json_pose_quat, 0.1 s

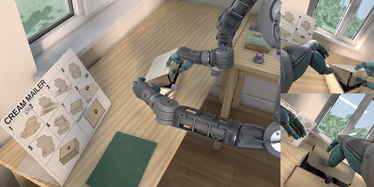R 397 34 136, 67 -6 -74, 73 -10 67, 16, tips 15 23 124, 16 63 125, 7 44 66, -10 41 59. L 469 159 136, -3 -90 -44, -97 14 -21, 43, tips 15 -18 125, 21 -76 125, 4 -76 126, -12 -76 122. Base. Camera 320 1049 873, 16 -74 -66, -98 -19 -2
{"right": {"position": [0.397, 0.034, 0.136], "rotation": [0.262, 0.698, 0.619, 0.248], "gripper": 0.016, "thumb": [0.015, 0.023, 0.124], "index": [0.016, 0.063, 0.125], "middle": [0.007, 0.044, 0.066], "ring": [-0.010, 0.041, 0.059]}, "left": {"position": [0.469, 0.159, 0.136], "rotation": [0.335, 0.511, -0.676, 0.411], "gripper": 0.043, "thumb": [0.015, -0.018, 0.125], "index": [0.021, -0.076, 0.125], "middle": [0.004, -0.076, 0.126], "ring": [-0.012, -0.076, 0.122]}, "base": [0.000, 0.000, 0.000]}

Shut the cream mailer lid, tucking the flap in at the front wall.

{"right": {"position": [0.391, 0.035, 0.121], "rotation": [0.308, 0.678, 0.604, 0.286], "gripper": 0.001, "thumb": [0.015, 0.027, 0.124], "index": [0.016, 0.058, 0.124], "middle": [0.007, 0.044, 0.067], "ring": [-0.010, 0.042, 0.060]}, "left": {"position": [0.464, 0.183, 0.143], "rotation": [0.319, 0.575, -0.678, 0.329], "gripper": 0.044, "ring": [-0.013, -0.076, 0.121]}}
